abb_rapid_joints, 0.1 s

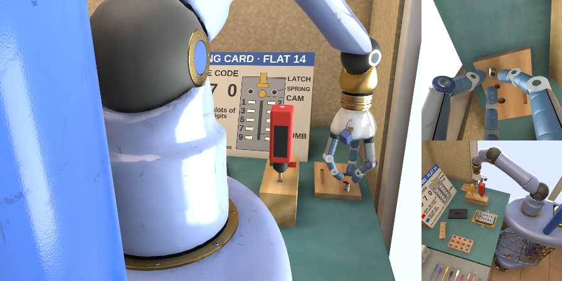R joints 7 62 -30 84 39 45 -97, 539 -237 814, 0 0 -100, 70 71 0, 20, tips 0 -18 146, 16 9 147, -15 9 146. Torso joints 583. Base. Camera -268 -141 1197, 90 23 -36, 23 -97 -4
MoveAbsJ [7.0,61.9,-30.2,83.7,39.0,45.3,-97.4], vmax, fine, tool0;
g_MoveTo 19.5;
Set_thumb [0.0,-17.6,146.2];
Set_index [16.0,9.1,146.8];
Set_middle [-15.0,8.6,146.5];
Set_torso [583.2];
Set_base [0.0,0.0,0.0];

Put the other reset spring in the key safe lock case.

MoveAbsJ [7.1,62.3,-30.0,83.5,39.1,45.0,-97.5], vmax, fine, tool0;
g_MoveTo 19.4;
Set_thumb [0.0,-17.7,146.2];
Set_index [16.1,9.1,146.7];
Set_middle [-15.1,8.6,146.4];
